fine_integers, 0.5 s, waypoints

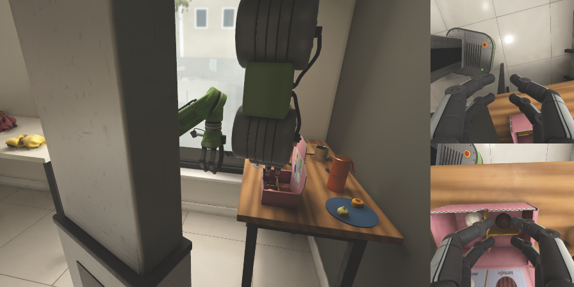R 517 -88 881, 1 0 -100, 92 39 1, 26, tips 18 -21 146, 18 21 147, -18 22 147, -18 -21 147. L 323 82 929, 0 0 -100, 99 16 0, 23, tips 18 20 146, 18 -20 146, -18 -20 147, -18 20 147. Base. Camera -296 -334 1308, 78 51 -35, 56 -83 3
51682,-8770,88132,17379,26101,152,2611,1823,-2090,14626,1842,2120,14651,-1842,2151,14662,-1842,-2097,14653,32297,8195,92899,20408,23880,-91,2329,1848,1958,14646,1842,-1971,14641,-1842,-1978,14705,-1842,1985,14683,0,0,0

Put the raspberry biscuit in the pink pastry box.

51824,-8892,89996,17396,26117,100,2748,1823,-2245,14625,1842,2294,14645,-1842,2307,14660,-1842,-2253,14650,32305,8181,92901,20406,23880,-79,2325,1848,1967,14645,1842,-1981,14636,-1842,-1988,14700,-1842,1997,14678,0,12,-1
